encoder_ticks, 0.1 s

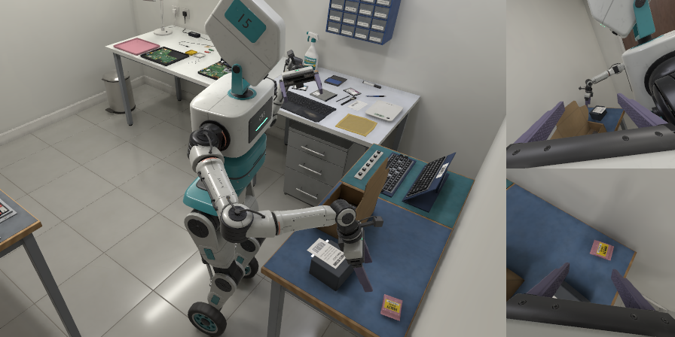R joints 77 46 -81 86 -113 66 31, 633 -253 922, 44 8 -89, 20 -98 1, 102. L joints -13 32 78 143 -37 88 -34, 220 235 1226, 46 -89 -7, -87 -43 -25, 128. Torso joints 388. Base. Camera 603 -1094 1900, -32 73 -61, 91 42 2
2921,2569,1126,3025,761,2794,2399,102,1899,2413,2941,3677,1628,3054,1661,128,388,0,0,2048

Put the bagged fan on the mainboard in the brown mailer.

2895,2498,1125,2887,719,2739,2427,102,1899,2413,2941,3677,1628,3054,1661,128,388,0,0,2048
